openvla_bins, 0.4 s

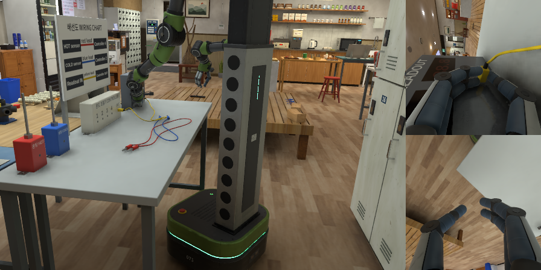R -3 -315 2050, -13 90 41, -75 18 -64, 24, tips 0 -21 145, 12 20 146, -12 20 146. L -355 -232 1903, -1 -10 99, -3 99 10, 8, tips 0 31 143, 12 7 136, -12 6 138. Base. Camera 437, 3 -95 -31

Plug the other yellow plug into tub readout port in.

128 128 128 128 128 128 48 128 128 128 128 128 128 128 128 128 128 128 128 128 128 128 55 128 138 133 128 108 139 126 110 136 128 128 128
